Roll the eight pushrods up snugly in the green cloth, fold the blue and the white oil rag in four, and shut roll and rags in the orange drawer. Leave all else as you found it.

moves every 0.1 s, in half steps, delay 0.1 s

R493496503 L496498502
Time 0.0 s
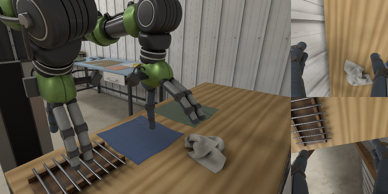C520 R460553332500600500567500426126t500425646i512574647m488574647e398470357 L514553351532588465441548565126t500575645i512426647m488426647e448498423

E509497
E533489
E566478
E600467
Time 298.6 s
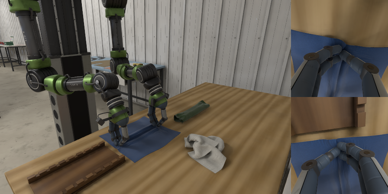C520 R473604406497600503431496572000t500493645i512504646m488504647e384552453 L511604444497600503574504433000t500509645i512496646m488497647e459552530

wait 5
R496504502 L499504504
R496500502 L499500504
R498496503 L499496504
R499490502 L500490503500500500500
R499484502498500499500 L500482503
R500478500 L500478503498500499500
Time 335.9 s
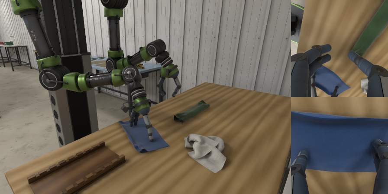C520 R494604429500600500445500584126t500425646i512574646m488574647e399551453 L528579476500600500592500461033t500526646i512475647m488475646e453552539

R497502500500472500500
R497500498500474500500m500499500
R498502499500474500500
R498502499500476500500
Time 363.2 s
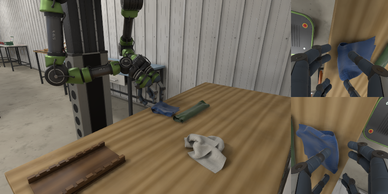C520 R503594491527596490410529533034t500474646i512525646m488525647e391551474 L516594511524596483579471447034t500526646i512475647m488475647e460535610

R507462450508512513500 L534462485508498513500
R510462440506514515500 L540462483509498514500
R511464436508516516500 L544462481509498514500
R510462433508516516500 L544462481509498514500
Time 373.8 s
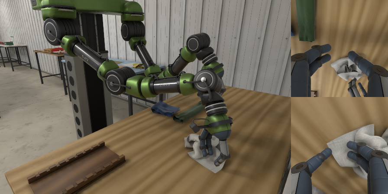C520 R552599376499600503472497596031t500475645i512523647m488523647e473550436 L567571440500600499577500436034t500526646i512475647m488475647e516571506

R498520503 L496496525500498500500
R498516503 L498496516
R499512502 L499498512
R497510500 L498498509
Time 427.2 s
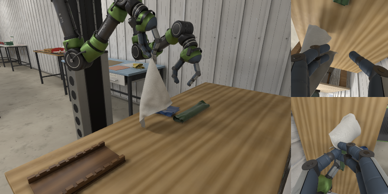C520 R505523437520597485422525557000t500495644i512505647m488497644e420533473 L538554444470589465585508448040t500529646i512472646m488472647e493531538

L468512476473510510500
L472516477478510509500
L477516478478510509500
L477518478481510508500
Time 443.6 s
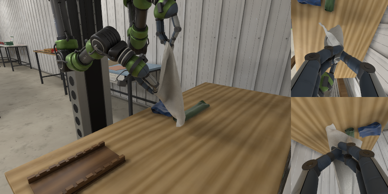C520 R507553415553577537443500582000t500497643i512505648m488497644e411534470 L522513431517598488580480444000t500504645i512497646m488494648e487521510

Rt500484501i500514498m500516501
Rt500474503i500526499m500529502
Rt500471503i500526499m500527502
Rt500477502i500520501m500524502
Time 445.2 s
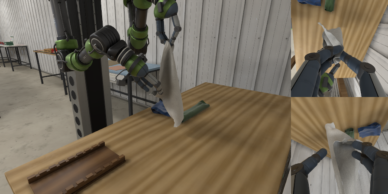C520 R506553414552577537443500582051t500465645i512533647m488533647e411534470 L522513431516598488580480444000t500504645i512497646m488494648e487521510

R494490498
R494488498
R491488498
R490486497
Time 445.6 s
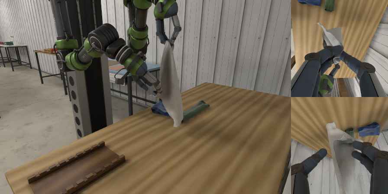C520 R505551414552577537443500582051t500465645i512533647m488533647e411534469 L522513431516598488580480444000t500504645i512497646m488494648e487521510

R490486497
R490484497
R491482496
R489482494
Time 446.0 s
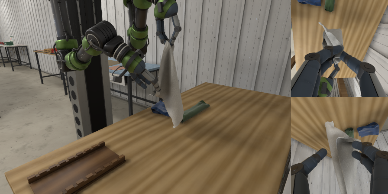C520 R504549413552577537443500582051t500465645i512533647m488533647e411534469 L522513431516598488580480444000t500504645i512497646m488494648e487521510

R488482493
R486480495
R486480495
hold
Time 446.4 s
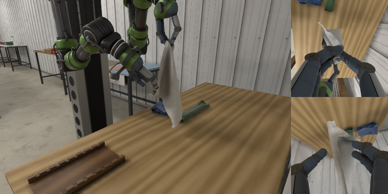C520 R502546411552577537443500582051t500465645i512533647m488533647e411534468 L522513431516598488580480444000t500504645i512497646m488494648e487521510

hold
hold
hold
hold
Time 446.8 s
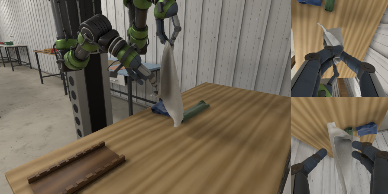C520 R501545411552577537443500582051t500465645i512533647m488533647e411534468 L522513431517598488580480444000t500504645i512497646m488494648e487521510

hold
hold
hold
hold
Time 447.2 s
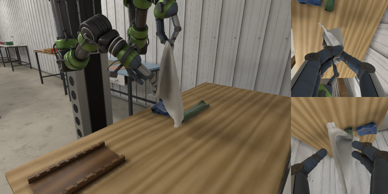C520 R501545411552577537443500582051t500465645i512533647m488533647e411534468 L522513431517598488580480444000t500504645i512497646m488494648e487521510

hold
hold
hold
hold
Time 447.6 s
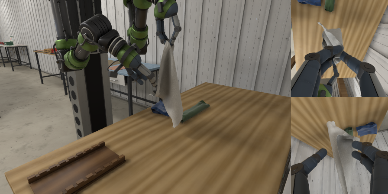C520 R501545411552577537443500582051t500465645i512533647m488533647e411534468 L522513431517598488580480444000t500504645i512497646m488494648e487521510

hold
R499500502504502501500
R497502500509504502500
R497504498519506502500
R497508498528508503500
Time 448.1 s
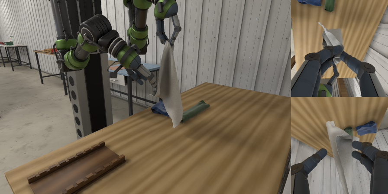C520 R500545411552576538444497583051t500465645i512533647m488533647e412534467 L522513431517598488580480444000t500504645i512497646m488494648e487521510

R496510495535512504500
R495514496538512506500
R494514495538514506500
R494514495539514504500
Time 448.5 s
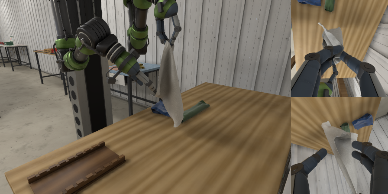C520 R500547410553569549449480584051t500465645i512533647m488533647e413533464 L522513431516598488580480444000t500504645i512497646m488494648e487521510

R494514495539514504500
R494514495541512506500
R495514496541512506500
R495514496541512506500
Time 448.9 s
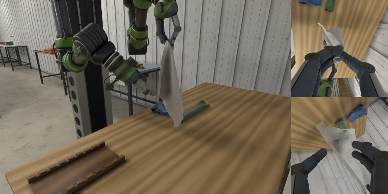C520 R499549409556558559456460580051t500465645i512533647m488533647e415532461 L522513431517598488580480444000t500504645i512497646m488494648e487521510

R494516495540514507500
R494514495538514506500
R492516497538514506500
R494514498539514504500
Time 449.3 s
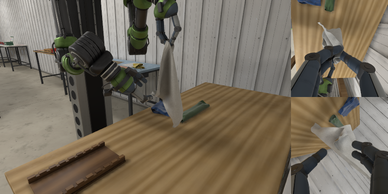C520 R498552408559546567463441572051t500465645i512533647m488533647e416532457 L522513431517598488580480444000t500504645i512497646m488494648e487521510

R497514500535512504500
R500514503529510504500
R506514509520506503500
R511514516
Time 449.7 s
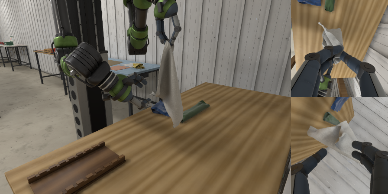C520 R498554407562535570469429563051t500465645i512533647m488533647e416531455 L522513431517598488580480444000t500504645i512497646m488494648e487521510

R514512521
R514512521
R512510517
R509506514
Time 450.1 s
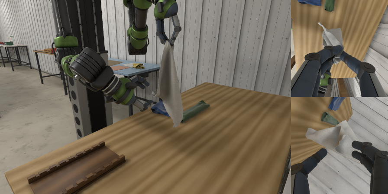C520 R500556410563532571470426560051t500465645i512533647m488533647e416531455 L522513431517598488580480444000t500504645i512497646m488494648e487521510

hold
hold
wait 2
R502500504t500505500i500495500m500495500
R502500507
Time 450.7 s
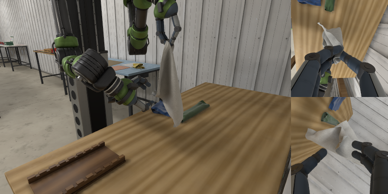C520 R501557411563532571470426560051t500465645i512533647m488533647e416531456 L522513431517598488580480444000t500504645i512497646m488494648e487521510

R507502510t500505500i500495500m500494500
R509504514t500505500i500495500m500495500
R512506517i500498499m500497499
R514506521t500512497i500491498m500491498
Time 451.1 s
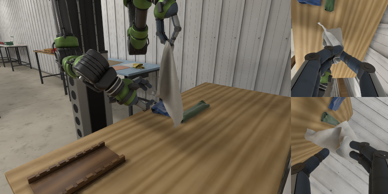C520 R502557412563532571470426560041t500470645i512529647m488528647e416531457 L522513431517598488580480444000t500504645i512497646m488494648e487521510

R516506522t500503499i500498499m500497499
R516506522t500508498i500493499m500493499
R514506521t500496502i500502501m500503501
R514506518
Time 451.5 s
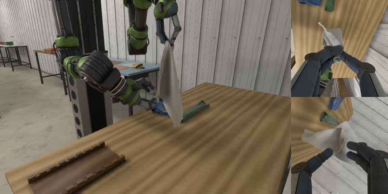C520 R504559415563532571470426560027t500478644i512523645m488521646e416532458 L522513431517598488580480444000t500504645i512497646m488494648e487521510

R511504516
R509502512
R504502508
Rt500499500
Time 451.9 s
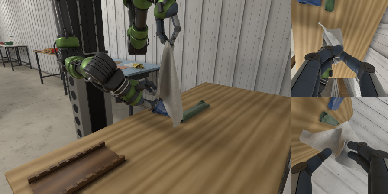C520 R506560417563532571470426560033t500475646i512524646m488524646e417532459 L522513431517598488580480444000t500504645i512497646m488494648e487521510

hold
hold
Rt500505500i500497501m500496500
Ri500496501m500495500
Rt500506500
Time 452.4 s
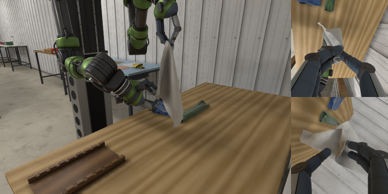C520 R507560417563532571470426560033t500475646i512524646m488524647e416532459 L522513431517598488580480444000t500504645i512497646m488494648e487521510

Rt500506500i500494500m500495500
Rt500506500i500494500m500495500
Rt500506500i500494500m500495500
Rt500506500i500494500m500495500
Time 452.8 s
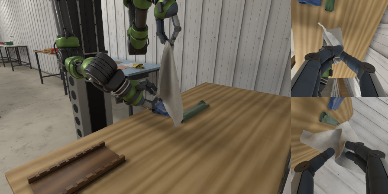C520 R507560417563532571470426560019t500482646i512518647m488518647e416532459 L522513431517598488580480444000t500504645i512497646m488494648e487521510

Rt500506500i500494500m500495500
Rt500506500i500494500m500495500
Rt500506500i500494500m500495500
Rt500506500i500494500m500495500
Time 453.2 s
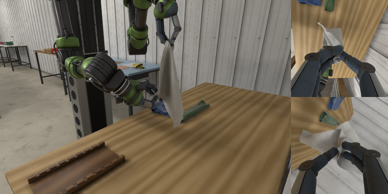C520 R507560417563532571470426560008t500488646i512513647m488513647e416532459 L522513431517598488580480444000t500504645i512497646m488494648e487521510

Rt500506500i500493500m500495500
Rt500506500i500493499m500495500
Ri500493499m500495500
Rt500503499m500494500
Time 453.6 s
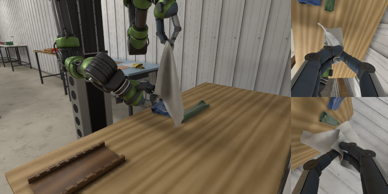C520 R507560417563532571470426560000t500494647i512507648m488507647e416532459 L522513431517598488580480444000t500504645i512497646m488494648e487521510

Ri500495498m500493499
Rt500511495i500491496m500493497
Rt500522488i500482491m500485492
Rt500532479i500474485m500477486
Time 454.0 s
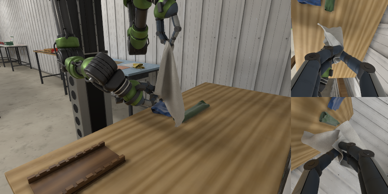C520 R507560417563532571470426560000t500493647i512506648m488505648e416532459 L522513431517598488580480444000t500504645i512497646m488494648e487521510

Rt500534477i500472484m500475485
hold
Rt500531478i500473484
hold
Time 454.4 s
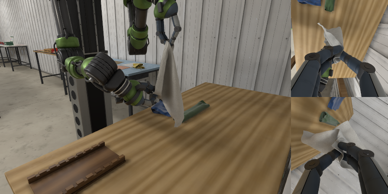C520 R507560417563532571470426560000t500497646i512505648m488504647e416532459 L522513431517598488580480444000t500504645i512497646m488494648e487521510

hold
hold
hold
hold
hold
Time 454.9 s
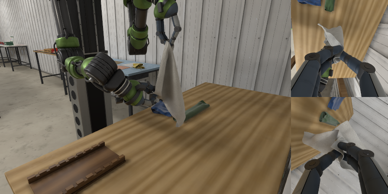C520 R507560417563532571470426560000t500497645i512505648m488504647e416532459 L522513431517598488580480444000t500504645i512497646m488494648e487521510

hold
hold
hold
hold
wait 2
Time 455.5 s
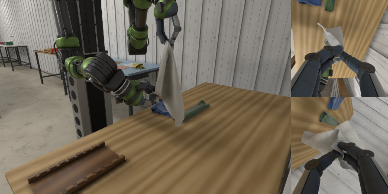C520 R507560417563532571470426560000t500497645i512505648m488504647e416532459 L522513431517598488580480444000t500504645i512497646m488494648e487521510

hold
hold
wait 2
R499496502497500500500 L499498504
R494494501494498501500 L498500506
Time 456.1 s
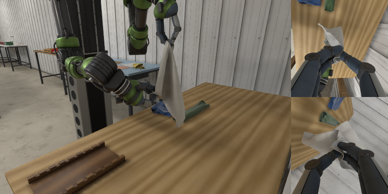C520 R507560417563532571470426560000t500497645i512505648m488504647e416532459 L522513431517598488580480444000t500504645i512497646m488494648e487521510

R491492498492496501500 L498504509
R485488496486494502500 L496508512499500502500
R482484494480492503500t500530479 L495512514498500503500
R479482492475488504500 L494514518
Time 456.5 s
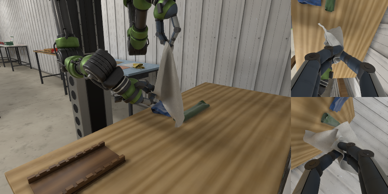C520 R505559416561536571469429563000t500498645i512505648m488504647e416532459 L522514432516598488580480444000t500504645i512497646m488494648e487521511

R476480489470486503500 L493516520496502505500
R473478490468486503500 L493516520
R471476488468486503500 L492518521496502505500
R470476490468484503500 L492518521496500505500
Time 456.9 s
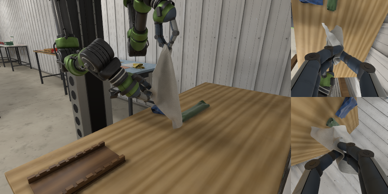C520 R501556414555548568466439572000t500498645i512504647m488504647e416532460 L521517435514598486580481443000t500504645i512497646m488494648e487523514

R471476488468484503500 L493518522496500505500
R470478490466484505500 L493520522496500505500
R470476490465486504500 L492520521498502506500
R469476492465486504500 L492520521498502506500
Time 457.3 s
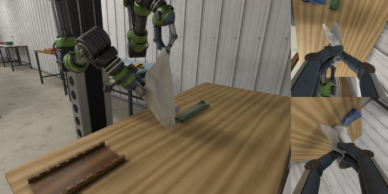C520 R497553412549560563461450578000t500498645i512504647m488504647e415532460 L520519437512598484580481444000t500504645i512497646m488494648e486526519

R469474494466488505500 L490518523498502506500
R468472499465488506500 L489520524496502505500
R469470504467490508500 L486522525496502505500
R470470507466492509500 L486522525498502506500
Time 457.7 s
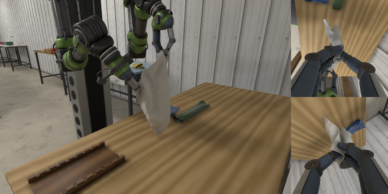C520 R491549410543574552456467583000t500498645i512503647m488504647e414533462 L518523441508598482580483443000t500504645i512497646m488494648e486528524

R469468512466494509500 L486524525497502508500
R469466512464494511500 L485524526497502508500
R469466514464494511500 L485524526497502508500
R469468514464494511500 L484524528497504508500
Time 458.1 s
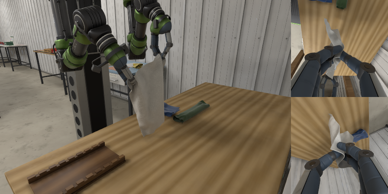C520 R486545411537585538454481587000t500498645i512503647m488504647e412534467 L515527444504598481580485442000t500504645i512497646m488494648e485530529

R468468516466496509500m500476486 L484522525497504508500
R468468516466496509500 L484522525497504508500
R469468514466496509500 L485522524497502508500
R470470513467496510500 L486522525497502508500
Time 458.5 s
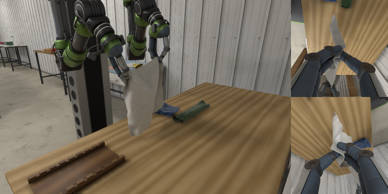C520 R481540413531593521453496588000t500498645i512503647m488504647e409534471 L513531448500598479580488441000t500504645i512497646m488494648e484532535

R474474511473496510500 L488520523
R477478510477496508500 L488516519496502505500
R484484508484498505500 L492512514498502503500
R488488506488498503500 L493508510
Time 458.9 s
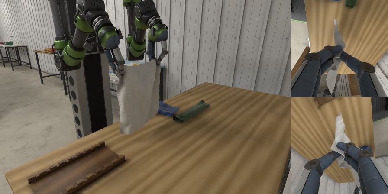C520 R477536414527596507451507587000t500498645i512503647m488504647e406535475 L511534451496597478580489440000t500504645i512497646m488494648e483533541

hold
hold
hold
hold
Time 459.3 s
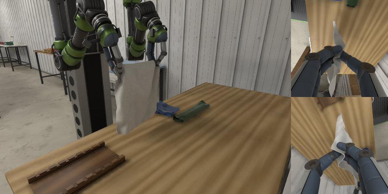C520 R476535414526597504450510586000t500498645i512503647m488504647e404535477 L510535452496597477579490440000t500504645i512497646m488494648e482533543

hold
hold
hold
hold
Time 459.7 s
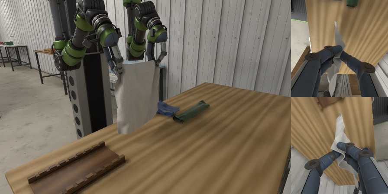C520 R476535414526597504450510586000t500498645i512503647m488504647e404535477 L510535452496597477579490440000t500504645i512497646m488494648e482533543

hold
hold
hold
hold
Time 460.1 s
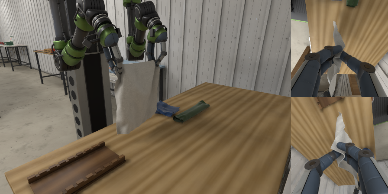C520 R476535414526597504450510586000t500498645i512503647m488504647e404535477 L510535452496597477579490440000t500504645i512497646m488494648e482533543

hold
hold
hold
hold
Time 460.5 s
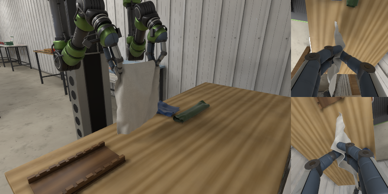C520 R476535414526597504450510586000t500498645i512503647m488504647e404535477 L510535452496597477579490440000t500504645i512497646m488494648e482533543

hold
hold
hold
hold
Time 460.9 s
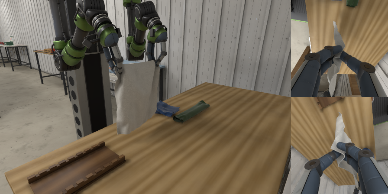C520 R476535414526597504450510586000t500498645i512503647m488504647e404535477 L510535452496597477579490440000t500504645i512497646m488494648e482533543

hold
hold
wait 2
R500502503499500502500 L500500503
R500504503499498502500 L502502504
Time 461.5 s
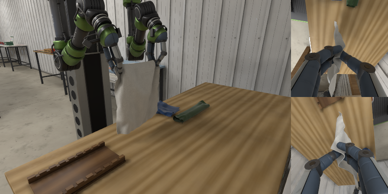C520 R476535414526597504450510586000t500498645i512503647m488504647e404535477 L510535452496597477579490440000t500504645i512497646m488494648e482533543

R502510504498496503500 L505508506502502501500
R505516504498494506500 L510512507503502500500
R506522505497492508500 L511516508503504500500
R510526503497492508500 L514518508504504498500
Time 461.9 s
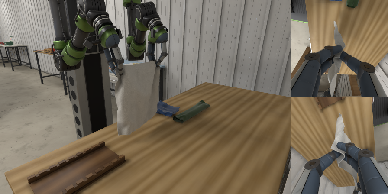C520 R476536415524597503449510585000t500498645i512503647m488504647e404535477 L511536452495597478579490439000t500504645i512497646m488494648e482533543

R512528501498492506500 L515520506504504501500
R514528498500492507500 L516522502504502501500
R515528494 L518524496504502501500
R517526490501496506500 L519524492504502501500
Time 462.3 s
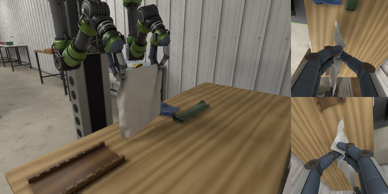C520 R478541414520598503445508583000t500498645i512503647m488504647e404535477 L514540453495598480578492438000t500504645i512497646m488494648e483534544

R518526486 L520524487503502502500
R519524484503498502500 L518524486
R518524483 L519524484500500503500
R518524483 L520524483500500503500
